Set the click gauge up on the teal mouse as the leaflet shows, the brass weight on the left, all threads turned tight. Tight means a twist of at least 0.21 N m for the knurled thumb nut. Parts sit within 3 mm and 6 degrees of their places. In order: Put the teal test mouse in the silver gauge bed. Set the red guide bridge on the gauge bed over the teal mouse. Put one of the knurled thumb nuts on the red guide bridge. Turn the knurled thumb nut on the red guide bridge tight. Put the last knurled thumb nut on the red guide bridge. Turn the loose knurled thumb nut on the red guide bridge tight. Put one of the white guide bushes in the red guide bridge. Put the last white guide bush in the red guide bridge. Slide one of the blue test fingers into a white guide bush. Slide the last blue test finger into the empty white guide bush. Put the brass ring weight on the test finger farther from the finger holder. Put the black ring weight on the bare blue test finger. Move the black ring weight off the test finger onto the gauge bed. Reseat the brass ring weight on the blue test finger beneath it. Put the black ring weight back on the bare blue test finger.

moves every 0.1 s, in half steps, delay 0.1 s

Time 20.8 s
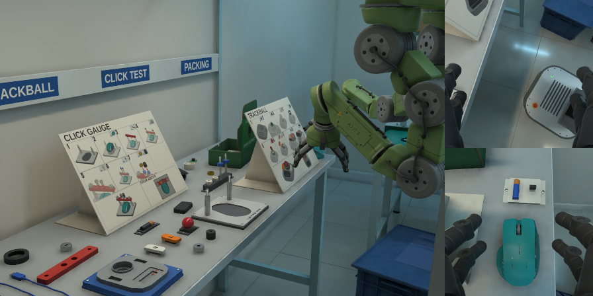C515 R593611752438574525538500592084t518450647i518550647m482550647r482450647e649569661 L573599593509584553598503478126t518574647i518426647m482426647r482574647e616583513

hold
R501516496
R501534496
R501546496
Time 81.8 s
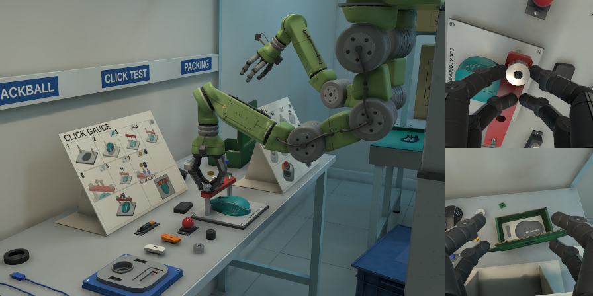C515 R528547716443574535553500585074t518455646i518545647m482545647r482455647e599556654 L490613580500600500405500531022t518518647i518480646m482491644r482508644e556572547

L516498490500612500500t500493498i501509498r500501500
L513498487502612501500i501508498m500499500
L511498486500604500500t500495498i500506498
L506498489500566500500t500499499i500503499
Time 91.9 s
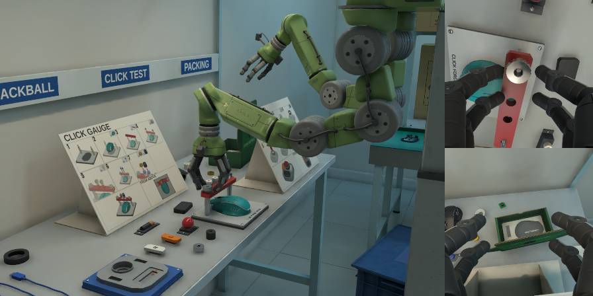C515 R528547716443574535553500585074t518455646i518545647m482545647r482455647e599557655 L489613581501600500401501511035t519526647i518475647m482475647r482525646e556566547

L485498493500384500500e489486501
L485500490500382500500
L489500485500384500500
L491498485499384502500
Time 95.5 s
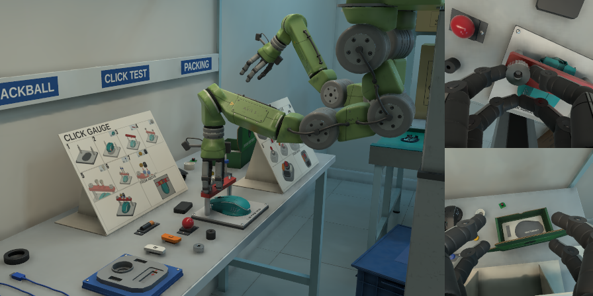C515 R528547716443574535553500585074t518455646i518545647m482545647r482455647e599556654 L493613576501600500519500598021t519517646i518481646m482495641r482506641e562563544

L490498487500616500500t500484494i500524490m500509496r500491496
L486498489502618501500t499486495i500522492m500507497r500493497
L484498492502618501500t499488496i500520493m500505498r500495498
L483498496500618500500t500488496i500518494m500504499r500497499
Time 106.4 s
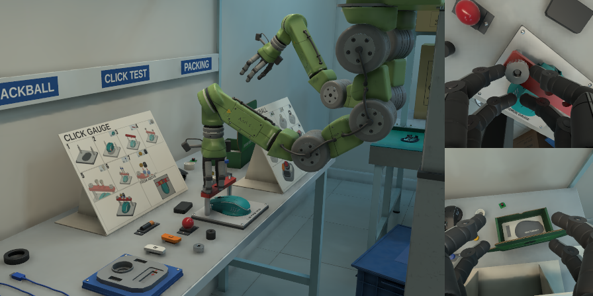C515 R528547716443574535553500585074t518455646i518545647m482545647r482455647e599556654 L493613577501600500487500599026t519519647i518477647m482490644r482509644e558577546

Lt500506500i500496499m500491501r500508501e507486498
Li500494499m500488502r500512502
Li500496499m500489502r500512502
Li500501500m500492502r500509502
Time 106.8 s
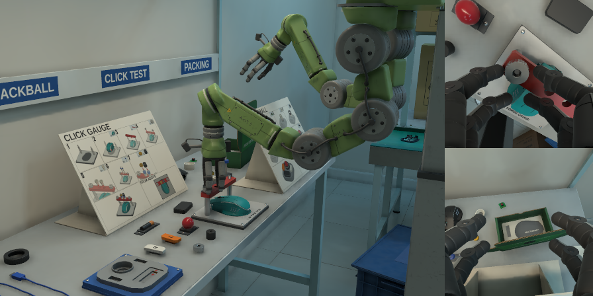C515 R528547716443574535553500585074t518455646i518545647m482545647r482455647e599556654 L493613577501600500487500599035t519524647i518474647m482483645r482516644e559576546

L501498498500492500500
L499498504500456500500
L497500510499418502500i500501500
L494500513499398502500m500499500r500501500
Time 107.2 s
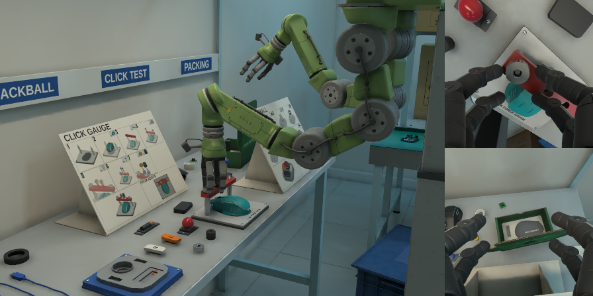C515 R528547716443574535553500585074t518455646i518545647m482545647r482455647e599556654 L493613578501600500474500596035t519525647i518474647m482475646r482524646e558575546

L491498511500394500500
L490498510500396500500
L488498505500394500500
L486498504502394501500
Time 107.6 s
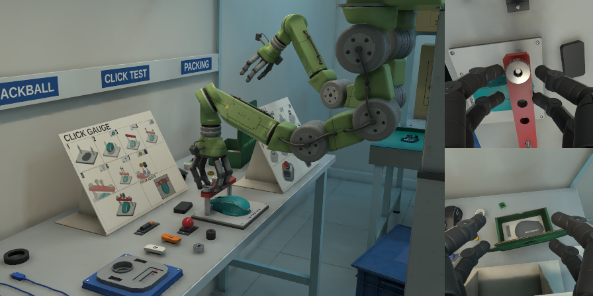C515 R528547716443574535553500585074t518455646i518545647m482545647r482455647e599556654 L491613581501600500409501542035t519525647i518474647m482475646r482525646e557569547

L484498500500394503500
L485498496499396502500
L487498494500396500500
L488498490500396500500
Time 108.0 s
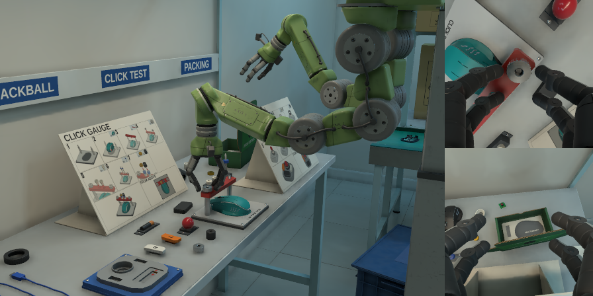C515 R528547716443574535553500585074t518455646i518545647m482545647r482455647e599556654 L488613581500600500403500474035t519525647i518474647m482475646r482525646e555566547

L489498488500394500500
L491498485500394500500
L494500485500396500500
L498500483500396500500
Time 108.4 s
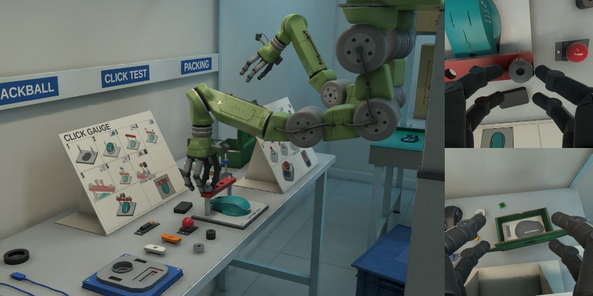C515 R528547716443574535553500585074t518455646i518545647m482545647r482455647e599556654 L485613579501600500450500413035t519525647i518474647m482475646r482525646e554562547

L501498483500394500500e502498494
L504498483499394502500e504508495
L507500482500394500500e507506495
L508498484500394500500e508504494
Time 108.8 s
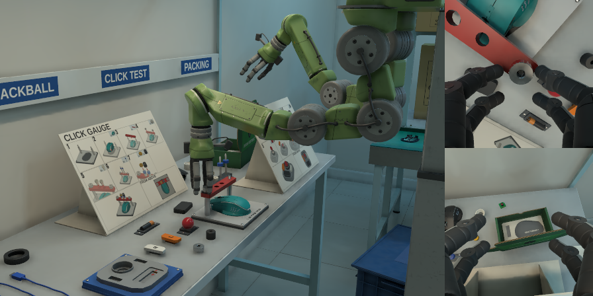C515 R528547716443574535553500585074t518455646i518545647m482545647r482455647e599557655 L485613575500600500526500403035t519525647i518474647m482475646r482525646e555561546

L510498488500402500500e507506495
L509500492500438500500e504504498
Le500500500
hold
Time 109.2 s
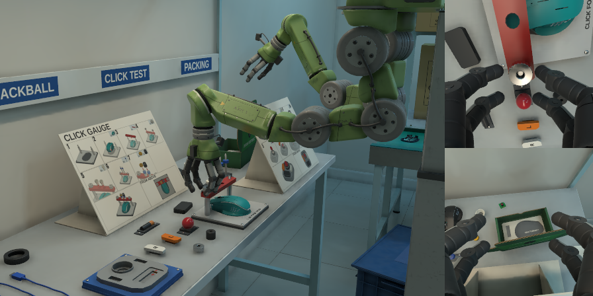C515 R528547716443574535553500585074t518455646i518545647m482545647r482455647e599557655 L486613573500600500580500440035t519525647i518474647m482475646r482525646e557561544

L501500498500500500500
Lt500497500i500503500m500503500r500498500
L501498498t500495500i500505500m500505500r500496500
Li500505500r500496500
Lt500495500i500505500m500505500r500496500
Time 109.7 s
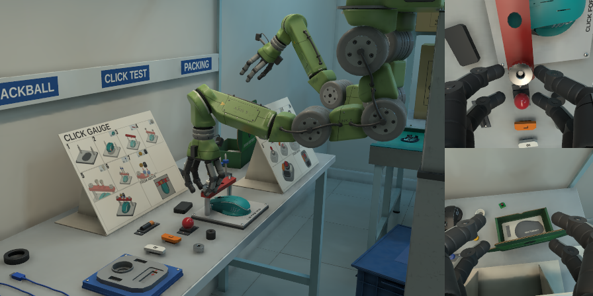C515 R528547716443574535553500585074t518455646i518545647m482545647r482455647e599557655 L486613573500600500581500441029t519522647i518477647m482477646r482523646e557561544

Lt499500500i500505500m500505500r500496500
Lt500501500i500505500m500505500r500496500
Li500501500m500505500r500496500
Lm500505500r500496500
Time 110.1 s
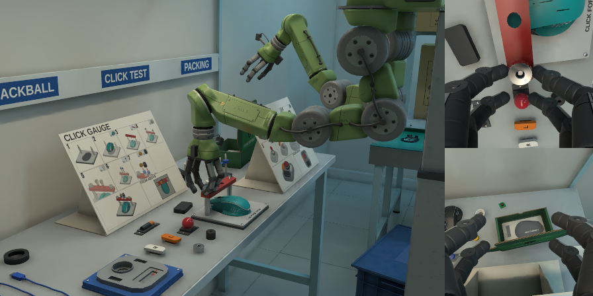C515 R528547716443574535553500585074t518455646i518545647m482545647r482455647e599557655 L486613573500600500580500441025t518522647i518481647m482482647r482519646e557561544

Lm500505500r500496500
Lm500505500r500496500
Lm500505500r500496500
Lm500505500r500496500
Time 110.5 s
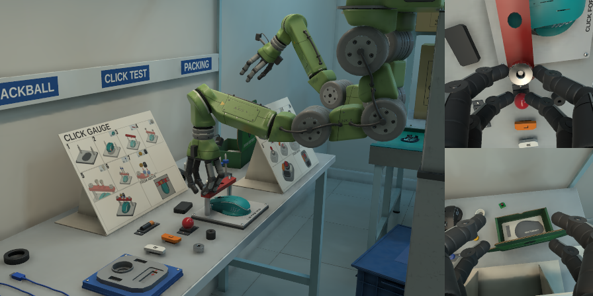C515 R528547716443574535553500585074t518455646i518545647m482545647r482455647e599557655 L486613573500600500580500441026t519523647i518481647m482488647r482515646e557561544

Lm500505500r500495500
Lm500505500r500495500
Lm500504500r500495500
Lr500495500
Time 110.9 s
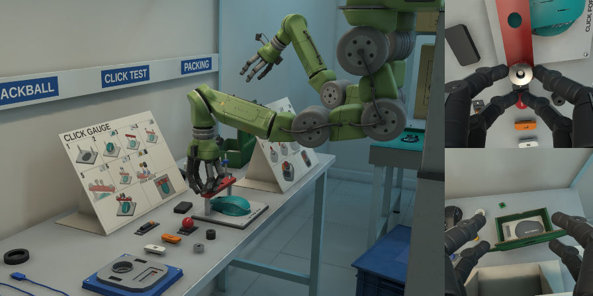C515 R528547716443574535553500585074t518455646i518545647m482545647r482455647e599557655 L486613573500600500580500441026t519522647i518481647m482493647r482510646e557561544

Lt500498499i500502499m500502499r500499499
Lt500488496i500517494m500516492r500485493
Lt500479491i500530486m500529482r500473483
Lt500473487i500538478m500536474r500465475
L501498498500508500500i500536479m500534475r500466476
L497498503500546500500i500536479m500534475
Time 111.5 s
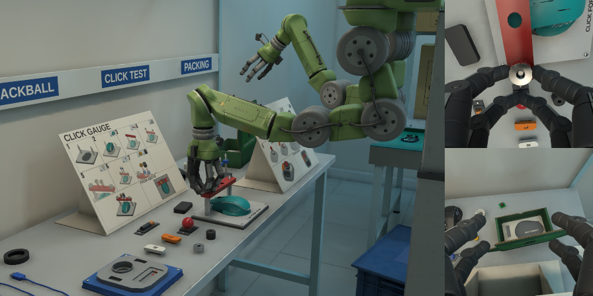C515 R528547716443574535553500585074t518455646i518545647m482545647r482455647e599557655 L486613573500600500580500441020t519520646i518483646m482497646r482506646e557561544

L492498509500588500500
L494498513500608500500
L496498515500610500500
L497498516502610501500
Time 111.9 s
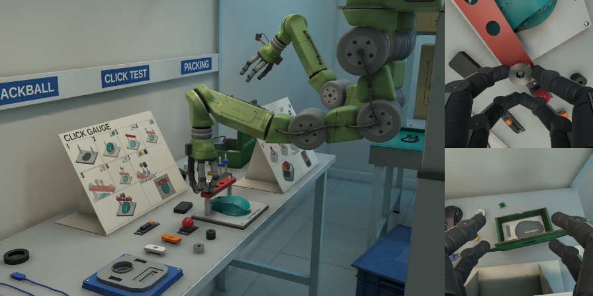C515 R528547716443574535553500585074t518455646i518545647m482545647r482455647e599557655 L485613575500600500538500408020t519519646i518483646m482497646r482506645e555563546

L502498517502612501500
L504498517500612500500
L506498515500604500500
L504496508500566500500
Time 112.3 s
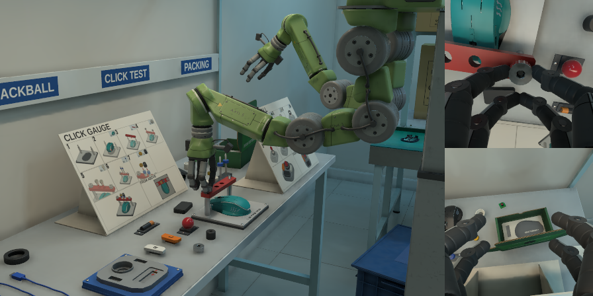C515 R528547716443574535553500585074t518455646i518545647m482545647r482455647e599557655 L485614578500600500458500409020t519519646i518483646m482497646r482506645e554567547

hold
hold
hold
L500498503502512501500
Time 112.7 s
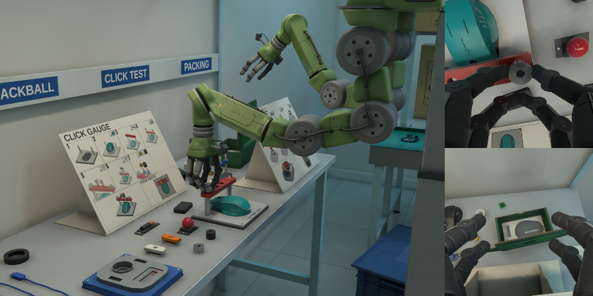C515 R528547716443574535553500585074t518455646i518545647m482545647r482455647e599557655 L486614579500600500433500425020t520519645i518483646m482497646r482506645e554568548

L502498504502524501500
L502496504500526500500
L502496504500528500500
L502498504500528500500
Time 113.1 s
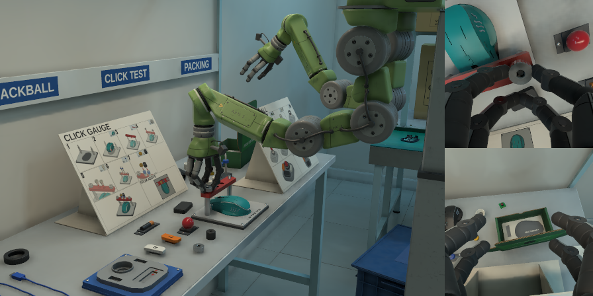C515 R528547716443574535553500585074t518455646i518545647m482545647r482455647e599557655 L486614580500600500424500435020t520519645i518483646m482497646r482506645e554568548

L503498503500528500500
L503496503502528501500
L503496503502526501500t498475488i501537479
L502498501500518500500i501537479
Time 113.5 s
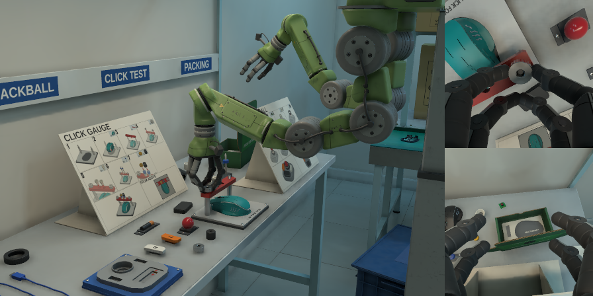C515 R528547716443574535553500585074t518455646i518545647m482545647r482455647e599557655 L487613580500600500412500452020t520519645i518483646m482497646r482506645e554569548

Li501537479
Li502537479
Li502537479
L500496500502502501500i502537479
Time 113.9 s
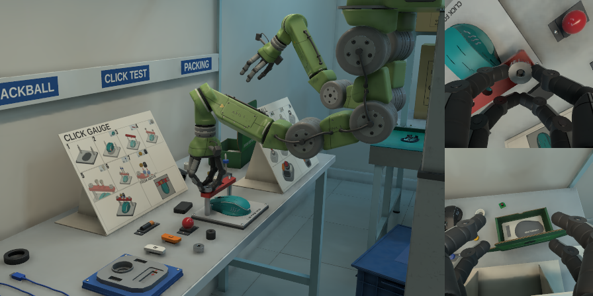C515 R528547716443574535553500585074t518455646i518545647m482545647r482455647e599557655 L487614580500600500409500459020t520519645i518483646m482497646r482506645e554570548

L502496501502512501500i502537479
L502498501500522500500i502537479
L503498503500526500500i502537478
L503498503500524500500i502537478
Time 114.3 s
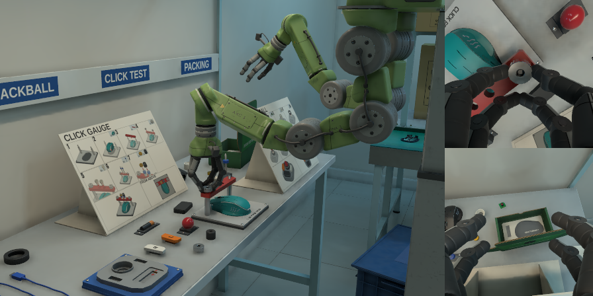C515 R528547716443574535553500585074t518455646i518545647m482545647r482455647e599557655 L488614581500600500405500468020t520519645i518483646m482497646r482506645e554570548

L502498501500516500500i502537478
Li502537478
Li502537478
Li503537478
L500498500502504501500i503537478
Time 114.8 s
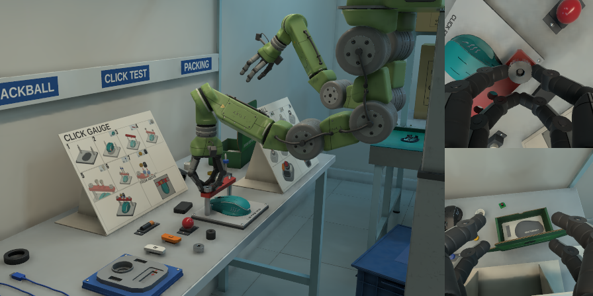C515 R528547716443574535553500585074t518455646i518545647m482545647r482455647e599557655 L488614581501600500403500476021t520519646i518483646m482497646r482506645e555570548

L502498501502512501500i503537478
L503498500500522500500i503537478
L503498500500526500500i503537478
L503498500500526500500t498475489i503537478
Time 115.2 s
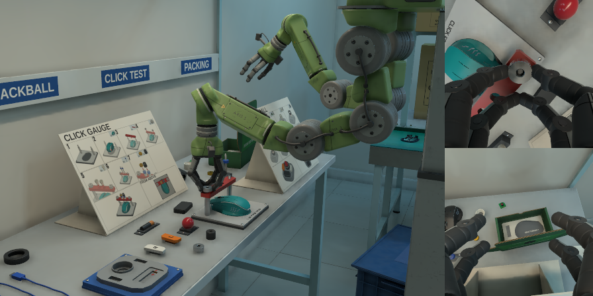C515 R528547716443574535553500585074t518455646i518545647m482545647r482455647e599557655 L488614581500600500401500486021t520519645i518483646m482497646r482506645e555571548

L502498501500518500500i503538478
Li503538478
Li503538478
L501496506i503538477
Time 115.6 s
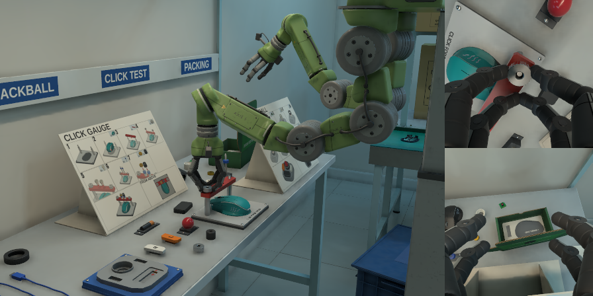C515 R528547716443574535553500585074t518455646i518545647m482545647r482455647e599557655 L489614580501600499400501496020t519518645i518482646m482497646r482506645e555571548

Lt499477489i503538478
L501496506502502501500i503538477
L501496506502510501500i503538477
L503496505502520501500i503538477
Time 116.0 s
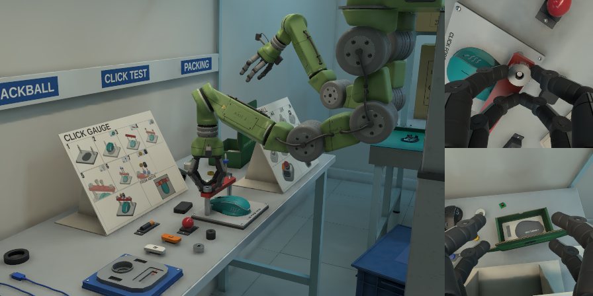C515 R528547716443574535553500585074t518455646i518545647m482545647r482455647e599557655 L489614580500600499400500497020t519518645i518482646m482497646r482506645e555571548

L505496507502526501500i503538477
L505498507503526500500i503538478
L502496507503516500500i504538478
Li504538478
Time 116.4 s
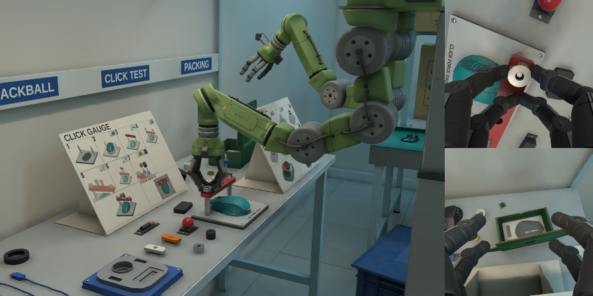C515 R528547716443574535553500585074t518455646i518545647m482545647r482455647e599557655 L489614580500600500401500514020t520518645i518483646m482497646r482506645e556572547

L501498508i504538478
Li504538478
Li504538478
L500496503i504538478
L500496500t499482492i503530485m500527483r500473484
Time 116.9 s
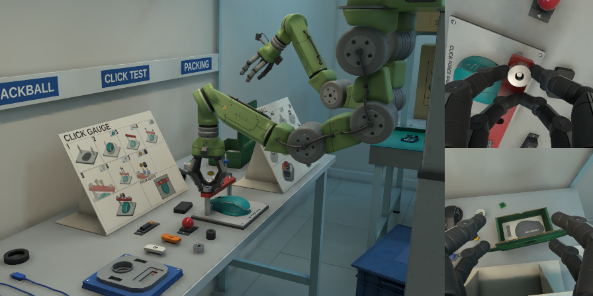C515 R528547716443574535553500585074t518455646i518545647m482545647r482455647e599557655 L489614580500600500401500515020t520518645i518483646m482497646r482506645e556572547

L500498500t499494498i501511496m500510495r500490496
Lt500501500i500499500m500499500r500501500
Lt500502500i500499500m500499500
L502498501t500502500i500499500m500499500r500501500
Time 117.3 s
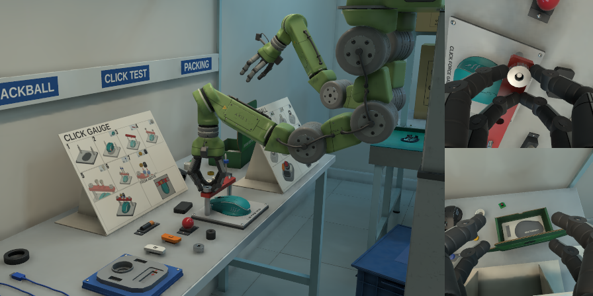C515 R528547716443574535553500585074t518455646i518545647m482545647r482455647e599557655 L489613580500600500401500515023t520519646i518480646m482495646r482508646e556572547

Lt500502500i500499500m500499500r500502500
Lt500506500i500496500m500494500r500507500
Lt499508501i500493500m500486500r500515500
Lt499506501m500482500
Lt499502500i500498500r500510500
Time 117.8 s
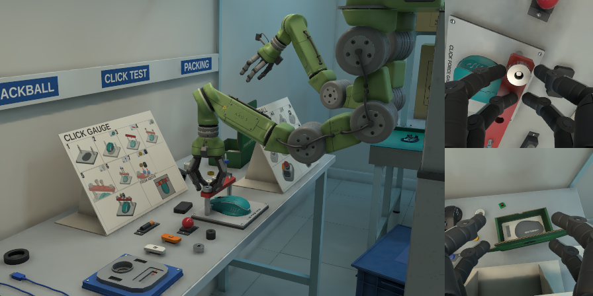C515 R528547716443574535553500585074t518455646i518545647m482545647r482455647e599557655 L489613580500600500401500515036t519527646i518475647m482487646r482517646e556572547

Lt499498500i500501500
Lt500497500r500502500
hold
hold
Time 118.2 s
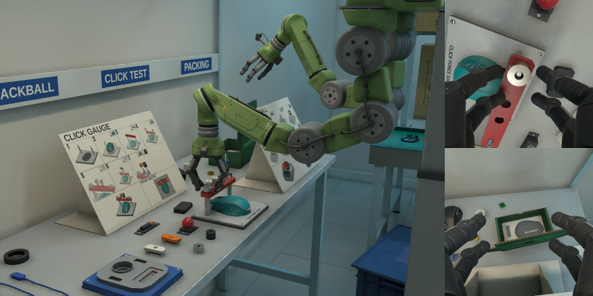C515 R528547716443574535553500585074t518455646i518545647m482545647r482455647e599557655 L489613580500600500401500515036t518526646i518474647m482476646r482524646e556572547

hold
L500498500
Lt500498500i500503500m500503500r500498500
L500500500t500495500i500505500m500505500r500496500
Li500505500
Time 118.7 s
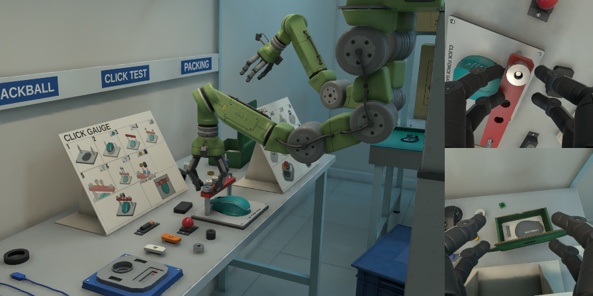C515 R528547716443574535553500585074t518455646i518545647m482545647r482455647e599557655 L489613580500600500401500515033t519525646i518475647m482476646r482524646e556572547

Lt500495500i500505500m500505500r500496500
Lt500496500i500501500m500505500r500496500
Lt500495500m500505500r500496500
Lt500501500m500505500r500496500
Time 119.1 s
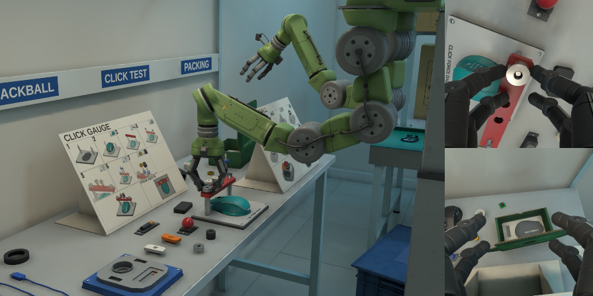C515 R528547716443574535553500585074t518455646i518545647m482545647r482455647e599557655 L489613580500600500401500515025t519519647i518479647m482481647r482519646e556572547

Lm500505500r500496501
Li500500499m500505500r500496500
Lm500505500r500496500
Lm500505500r500495500
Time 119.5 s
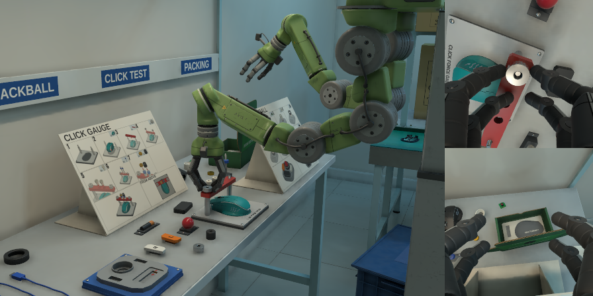C515 R528547716443574535553500585074t518455646i518545647m482545647r482455647e599557655 L489613580500600500401500515026t519520647i518478647m482488647r482514647e556572547

L501498498m500505500r500495500
Lm500505500r500495500
Lm500505500r500495500
Li500499500r500495500
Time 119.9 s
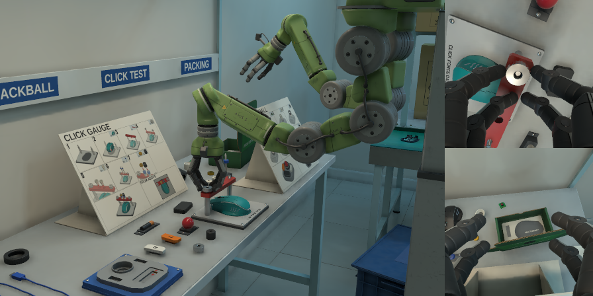C515 R528547716443574535553500585074t518455646i518545647m482545647r482455647e599557655 L489613580500600500401500515027t519520647i518478646m482493647r482510647e556572547

Lt500495498i500506498m500507497r500494497
Lt500484494i500521492m500521488r500479488
Lt500475489i500534484m500533478r500468479
Lt500474487i500536481m500535474r500465475
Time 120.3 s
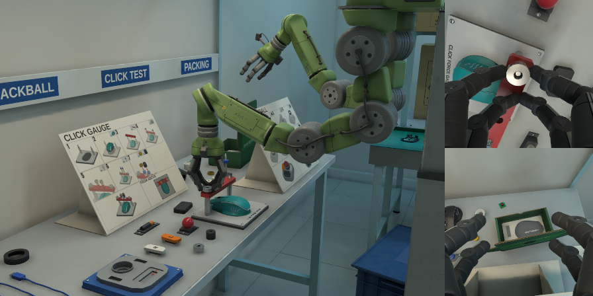C515 R528547716443574535553500585074t518455646i518545647m482545647r482455647e599557655 L489613580500600500401500515021t519517646i518480645m482496646r482506646e556572547

Lr500466476
Lm500534475
Lr500466477
hold
L501498498500502500500
L504498498500510500500
L504498498500520500500
L505498497499524502500
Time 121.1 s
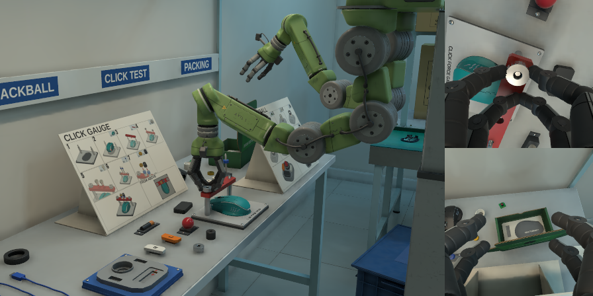C515 R528547716443574535553500585074t518455646i518545647m482545647r482455647e599557655 L489613580500600501402500518020t519517645i518481645m482496646r482506645e556573547

L505498497499524502500e502496501
L504498498500516500500
hold
hold
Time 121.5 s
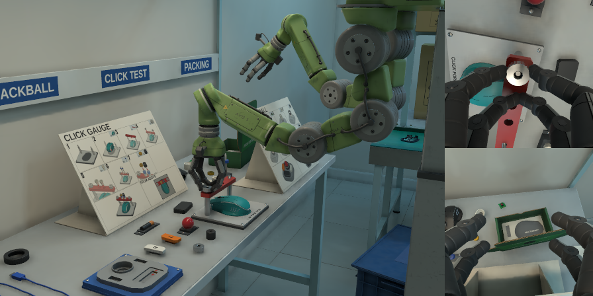C515 R528547716443574535553500585074t518455646i518545647m482545647r482455647e599556654 L490613580500600500406500533020t520516645i518480645m482496646r482506645e556572547

hold
L503498497500512500500
L505498497500522500500
L505498497500528500500
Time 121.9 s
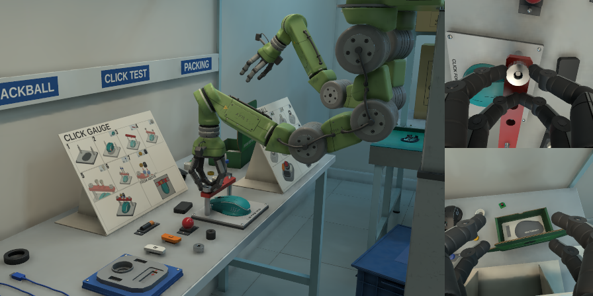C515 R528547716443574535553500585074t518455646i518545647m482545647r482455647e599556654 L490613580500600500408500538020t520516645i518480645m482496646r482506645e556572547

L505498497500526500500
L504498501500516500500
hold
L505496504i501533482
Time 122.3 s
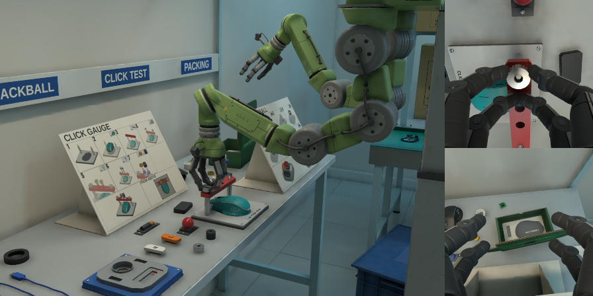C515 R528547716443574535553500585074t518455646i518545647m482545647r482455647e599556654 L490614579500600500414501551018t520516645i518482645m482496646r482506645e557573547

hold
Li501533482
L504496501i501533482
L503496500t499482492i501526488m500527483r500473484
L501498498t500493498i500509497m500510495r500490496
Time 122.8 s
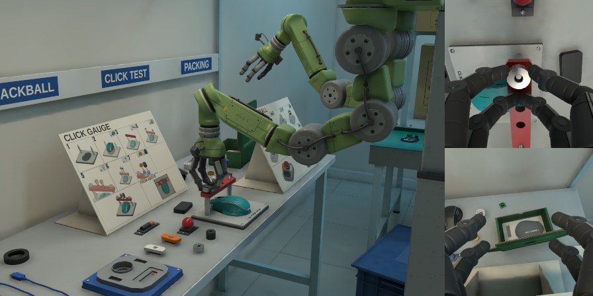C515 R528547716443574535553500585074t518455646i518545647m482545647r482455647e599556654 L490613579501600500414501551017t520516645i518483645m482496646r482506645e557573547

Lt500501500i500499500m500499500r500501500
Lt500501500i500499500m500499500
Lt500501500i500498500m500499500r500502500
Lt500502500i500498500m500499500
Lt500506500i500494500m500494500r500507500
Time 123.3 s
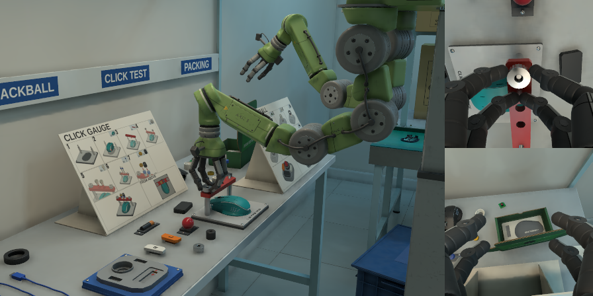C515 R528547716443574535553500585074t518455646i518545647m482545647r482455647e599556654 L490613579500600500414500551022t520518646i518480645m482494646r482508646e557573547

L503498500t499511500i500490501m500484500r500516500
Lt499508500i500492501m500482500r500516500
Lt499503501i500496501
Lt500498500i500501500m500492500
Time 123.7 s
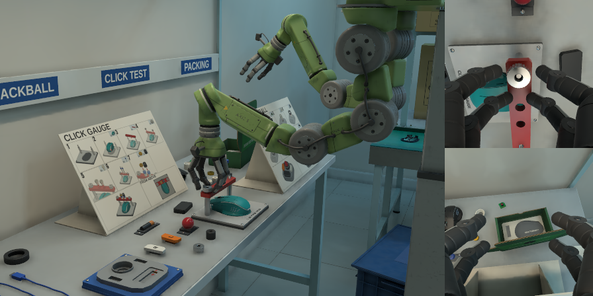C515 R528547716443574535553500585074t518455646i518545647m482545647r482455647e599556654 L490613579500600500414500551040t519528646i518472646m482482646r482520646e557573547

Li500503500
Lt500499500
hold
hold
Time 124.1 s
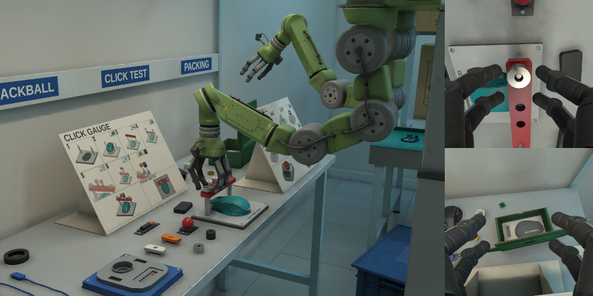C515 R528547716443574535553500585074t518455646i518545647m482545647r482455647e599556654 L490613579500600500414500551037t519526646i518473646m482474646r482526646e557573547

L498498493
L496498489
L494500485
L493500484
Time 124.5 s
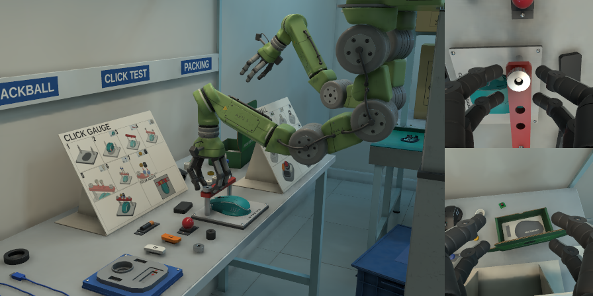C515 R528547716443574535553500585074t518455646i518545647m482545647r482455647e599556654 L490613577501600500414500551036t519526646i518474646m482474646r482526646e556573546

L495498488
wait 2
Lt500498500i500502500m500502500r500498500
Lt500496500i500504500m500505500r500496500
Lt500496500i500504500
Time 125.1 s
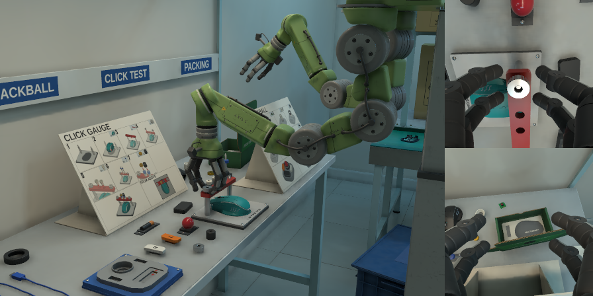C515 R528547716443574535553500585074t518455646i518545647m482545647r482455647e599556654 L488613576500600500414500551036t519526646i518474646m482474646r482525646e556573546

Lt500496500i500504500m500505500r500496500
Lt500496500i500504500m500505500r500496500
Lt500496500i500504500m500505500r500496500
Lt500496500i500504500m500505500r500496500
